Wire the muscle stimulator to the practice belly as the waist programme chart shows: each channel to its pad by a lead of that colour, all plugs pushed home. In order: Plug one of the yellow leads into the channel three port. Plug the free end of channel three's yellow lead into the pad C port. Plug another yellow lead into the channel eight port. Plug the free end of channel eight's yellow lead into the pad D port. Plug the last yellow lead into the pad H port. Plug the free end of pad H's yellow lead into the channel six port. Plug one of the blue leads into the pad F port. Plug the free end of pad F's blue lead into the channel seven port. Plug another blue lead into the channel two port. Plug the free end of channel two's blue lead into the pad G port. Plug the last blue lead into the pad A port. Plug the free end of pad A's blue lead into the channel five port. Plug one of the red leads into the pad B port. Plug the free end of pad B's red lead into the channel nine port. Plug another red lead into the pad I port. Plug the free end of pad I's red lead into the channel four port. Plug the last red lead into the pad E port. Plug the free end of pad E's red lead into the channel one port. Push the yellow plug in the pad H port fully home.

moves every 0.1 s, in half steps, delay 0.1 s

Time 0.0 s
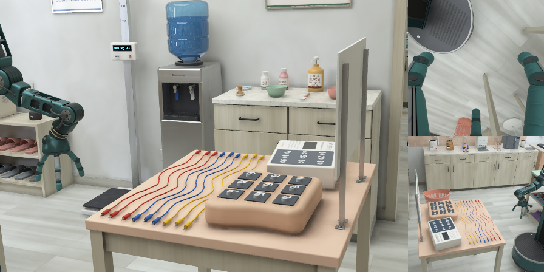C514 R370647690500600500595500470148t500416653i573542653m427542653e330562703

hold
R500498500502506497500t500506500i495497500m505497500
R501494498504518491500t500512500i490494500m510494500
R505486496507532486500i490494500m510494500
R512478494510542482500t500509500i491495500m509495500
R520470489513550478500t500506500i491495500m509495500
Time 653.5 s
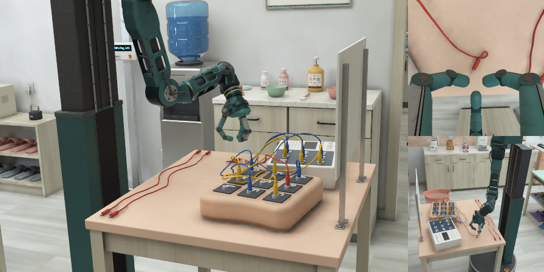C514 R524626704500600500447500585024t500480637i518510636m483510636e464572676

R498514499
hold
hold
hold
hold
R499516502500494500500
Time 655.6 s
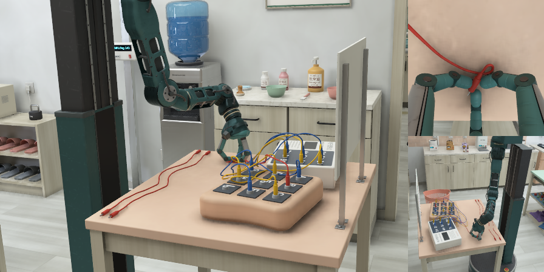C514 R523642704500600500440500580015t500483636i513507636m486508636e463572676

Rt500503499
hold
hold
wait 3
R498500499
R498494499
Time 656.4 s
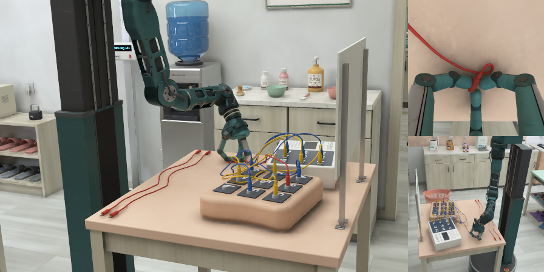C514 R523642704500600500440500580013t500484636i512507635m487507635e463572676

R498486499
R500476500i501500501m501498499
R500466500i500499501m500498500
R500460500t500503499i500499501m500498500
R500472500i500499500m501498500
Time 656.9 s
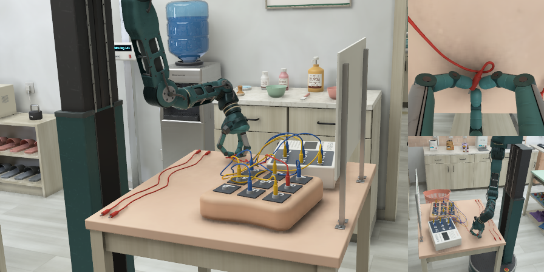C514 R523635704500600500440500580012t500485635i513507636m488507635e462573675

Ri499498499m502499499
Ri498498498
R500500500i498497498
Ri498498499
Ri498498499
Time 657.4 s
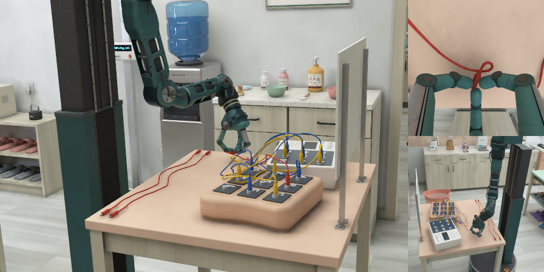C514 R523634704500600500439500580011t500485636i512507636m489506635e463573675

R500498500497504501500i499498499
R503492499492514504500i499498499
R504488498488526506500i499498499
R505484496489536505500i499498499
R503484495497544501500i499498499
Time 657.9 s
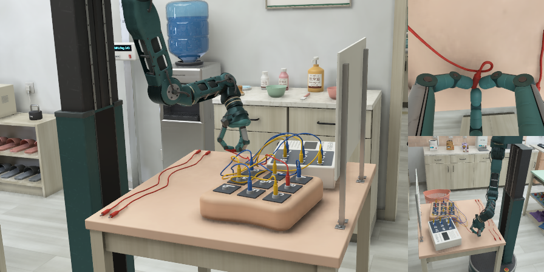C514 R524631703496600494454504589011t500485636i512507636m489506635e468571679

R501486496510546492500i499498499
R496492495520544485500i499498499
R495494494526542479500i499498499
R495496494528542481500i499498499
R495496497529544483500i499497499
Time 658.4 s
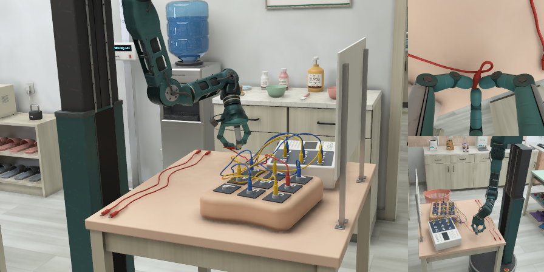C514 R523629702510599511492489599011t500485636i512507636m489506635e463573674

R497498498529544486500i499497499
R498498496530544489500i499497499
R498498496527546492500i499498499
R497498498527548497500t500503499i499498499m501498500
R497498498526548501500i499498499m501498500
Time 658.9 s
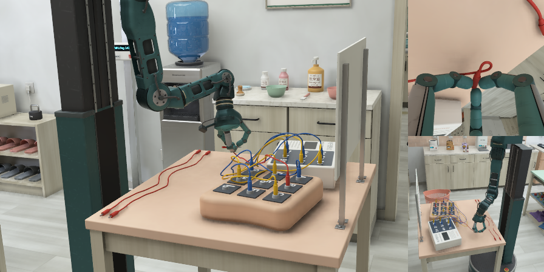C514 R523628702528592528531464588011t500485636i512507636m489506635e456574668

R497498498525548503500i499497499
R497498498523548502500i499497499m501498499
R497498498519550501500i499497499m501498499
R497498498518552503500i499497499m501498499
R496500499515552503500i499497498m501498498
